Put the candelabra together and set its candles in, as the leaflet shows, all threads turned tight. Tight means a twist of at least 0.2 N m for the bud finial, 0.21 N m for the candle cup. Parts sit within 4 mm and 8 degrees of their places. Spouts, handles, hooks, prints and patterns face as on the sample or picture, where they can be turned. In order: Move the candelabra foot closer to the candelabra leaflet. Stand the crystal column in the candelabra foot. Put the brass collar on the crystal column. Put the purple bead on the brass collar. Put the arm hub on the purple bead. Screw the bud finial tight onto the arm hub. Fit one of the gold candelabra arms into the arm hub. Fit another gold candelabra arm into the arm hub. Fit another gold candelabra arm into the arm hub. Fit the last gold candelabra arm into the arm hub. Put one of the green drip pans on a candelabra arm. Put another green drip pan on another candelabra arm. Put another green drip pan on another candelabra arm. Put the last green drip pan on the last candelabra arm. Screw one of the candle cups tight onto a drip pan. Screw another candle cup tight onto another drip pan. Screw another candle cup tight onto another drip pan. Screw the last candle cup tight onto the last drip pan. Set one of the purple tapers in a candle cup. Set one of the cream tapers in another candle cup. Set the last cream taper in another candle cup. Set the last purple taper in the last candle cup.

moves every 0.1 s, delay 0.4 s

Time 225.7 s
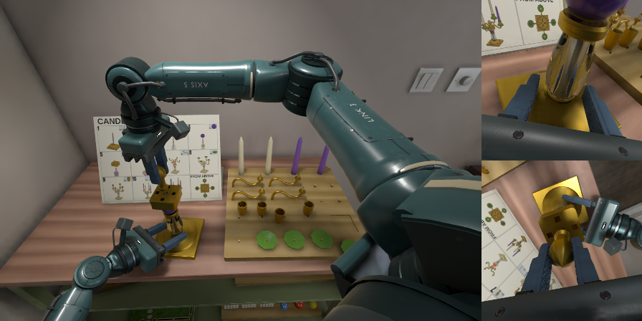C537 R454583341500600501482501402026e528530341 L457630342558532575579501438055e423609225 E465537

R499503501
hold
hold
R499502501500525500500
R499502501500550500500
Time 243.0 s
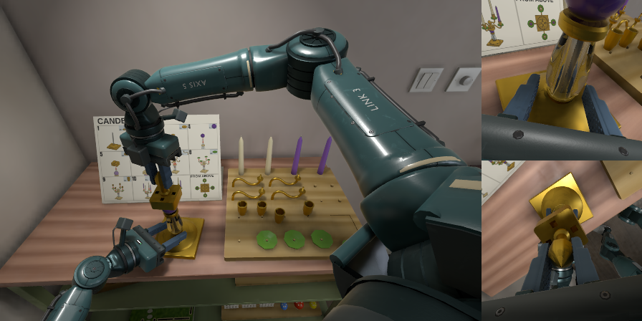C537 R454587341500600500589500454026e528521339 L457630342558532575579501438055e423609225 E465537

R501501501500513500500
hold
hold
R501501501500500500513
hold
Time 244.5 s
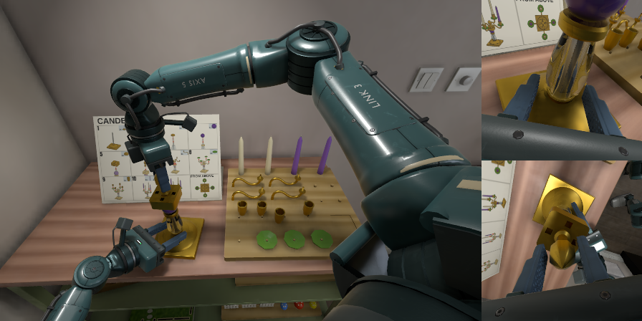C537 R454587341500600500557501418039e527519338 L457630342558532575579501438055e422609225 E465537

R499500501500450500461
R500501500500468500500
R500501500500488500500
hold
hold
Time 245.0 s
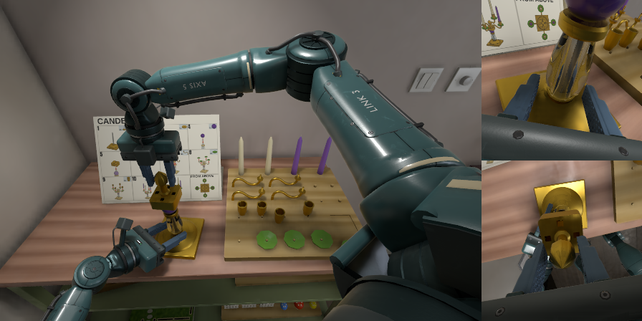C537 R454587341500600499599500511039e528522339 L457630342558532575579501438055e422609225 E465537

hold
R500501501500502500500
R500501501500512500500
R500501501500522500500
R500501501500518500500
R500501501500508500500
hold
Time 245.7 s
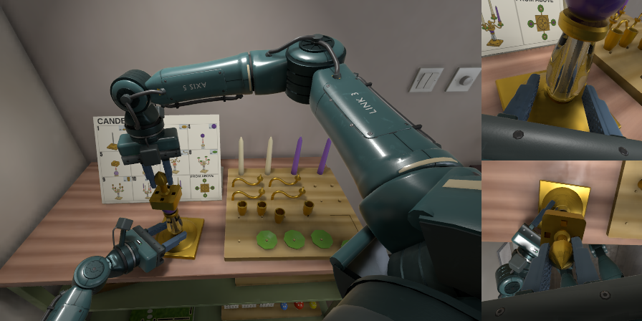C537 R454587341500600499596500529026e528523340 L457630342558532575579501438055e422609225 E465537

hold
R499501500500498500500
R499502500500496500512
R500502500500495500500
R500501501
hold
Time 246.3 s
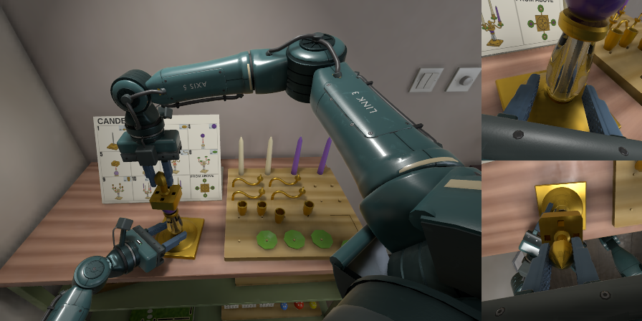C537 R454587341500600499600500509026e528523339 L457630342558532575579501438055e423609225 E465537

R499499501
R499494503
R499487507
R499478512
R500472516
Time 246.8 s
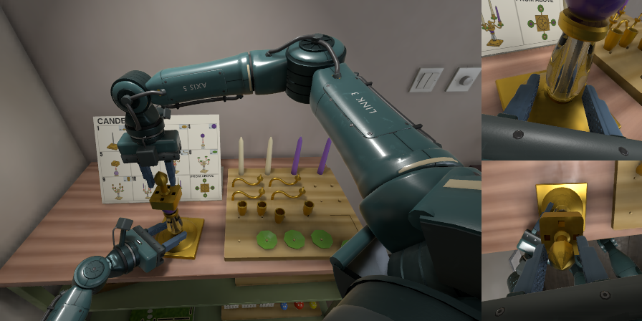C537 R454588341500600499599500513038e528523340 L457630342558532575579501438055e422609225 E465537

R508472521500502501500
R519479525500504501486
R533493526500506501500
R542507525500507500500
R546517522500507500500e542506503
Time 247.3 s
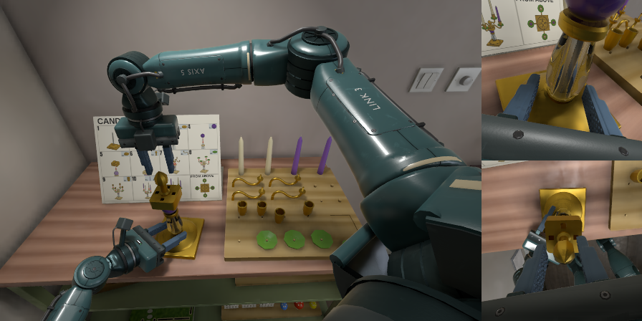C537 R453579345500600500599500513038e528520339 L457630342558532575579501438055e423609225 E465537

R545521520500507501500
R544523518500507501500
R544526517500507500500
R543528517500507500500
R542529516500507501500
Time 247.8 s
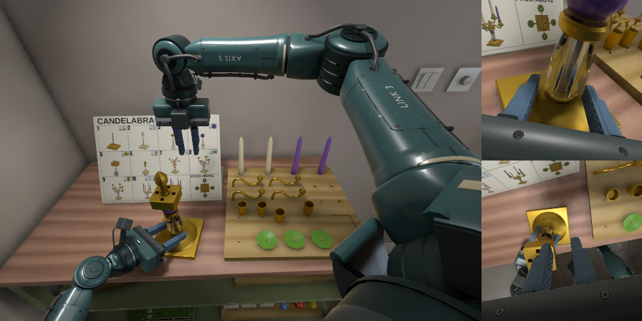C537 R471577358499600499600501503024e544520340 L456630342558532575579501438055e422609225 E465537

R541530515500507501500
R540532514500507501500
R539535513499506500500
R536536512499506500500e521511492
R531537512500505500500
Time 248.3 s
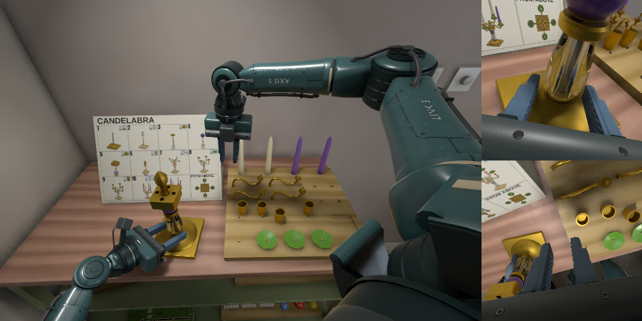C537 R492589366497600500600503491024e565528339 L457630342558532575579501438055e422609225 E465537

R526537509500504501500
R516530506500503500500
R507520503
R500510501
hold
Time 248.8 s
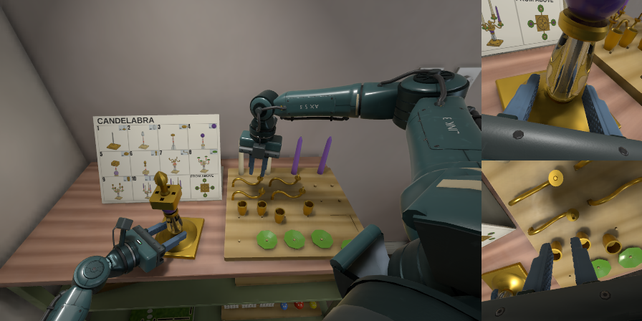C537 R513609373496600499598504479024e577535335 L457630342558532575579501438055e422609225 E465537

hold
hold
R500504500
R500510500
R500516501
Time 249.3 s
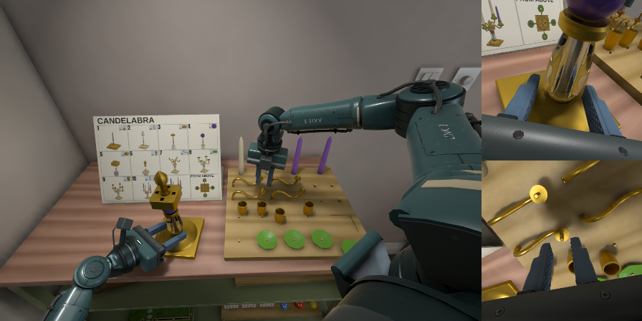C537 R518618374496600500597504476024e578538335 L457630342558532575579501438055e422609225 E465537

R499518501
R499516500
R499512501
R500507501501500500500
hold
hold
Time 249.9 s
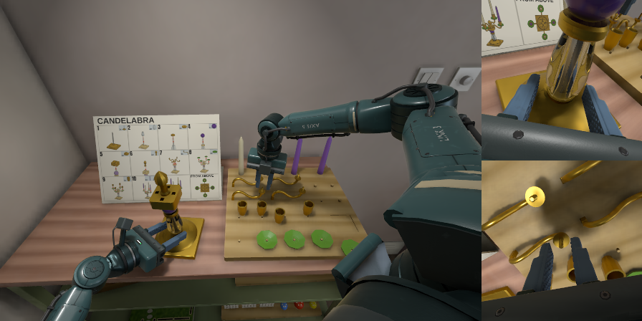C537 R518623375496600499597504476024e577540336 L457630342558532575579501438055e422609225 E465537

R500500500500500500476
hold
hold
hold
hold
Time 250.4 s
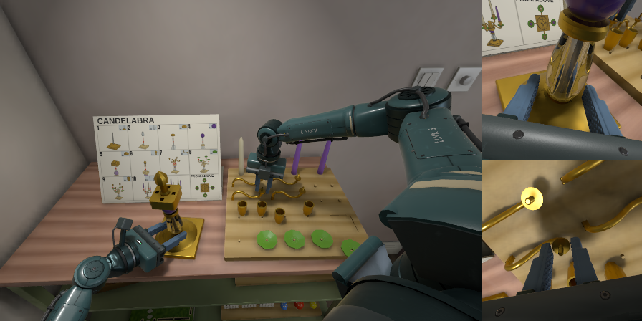C537 R518627375496600500597504476024e576541336 L457630342558532575579501438055e422609225 E465537

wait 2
R500499501
R500496501
R501493501
R500492500
R500492500
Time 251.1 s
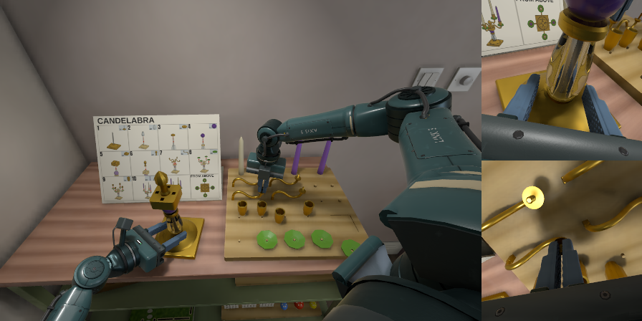C537 R517627374496600501597504477005e576541336 L457630342558532575579501438055e423609225 E465537

R500491500
R500490501
R500490501
hold
hold
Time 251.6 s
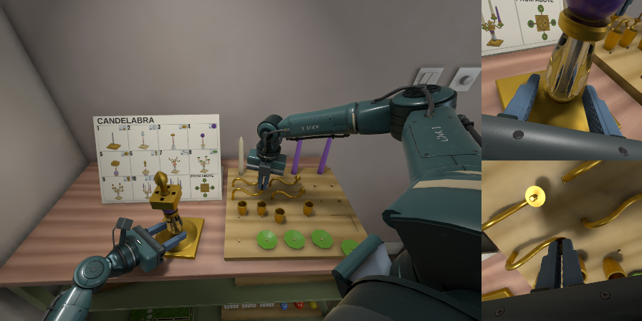C537 R518623374496600501597504476005e577540336 L457630342558532575579501438055e422609225 E465537

R499500500
hold
R499499501
R499493501500499500500
R497484500500497500500
R490471497500492500500e500488499
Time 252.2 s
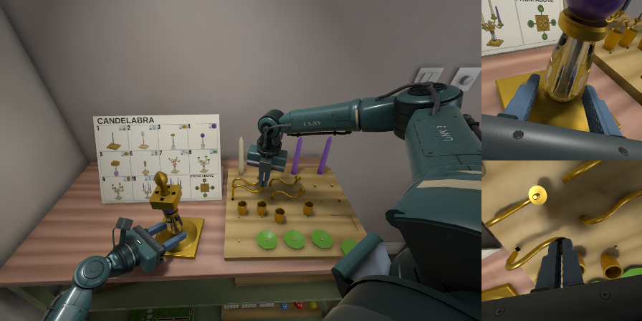C537 R518620374496600500597504476005e578539335 L457630342558532575579501438055e422609225 E465537

R481460495500485500500e494485502
R472455493501478500500e487484505
R466457492501474500500e481484507
R462460490501470499500e475483508
R460462489501468499500
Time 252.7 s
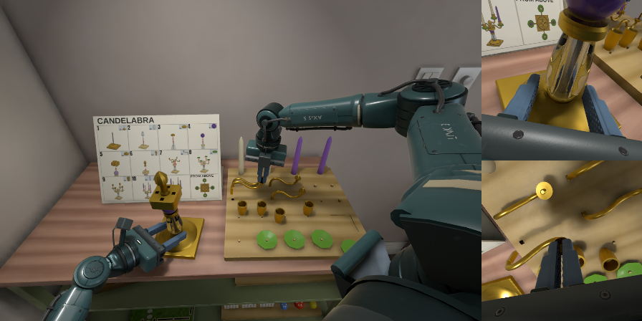C537 R516613374496600500598504482005e578537335 L456630342558532575579501438055e422609225 E465537

R458464489501466500500
R456466489501465500500
R455468488501463500500
R454470487501462499500
R453472487501461499500
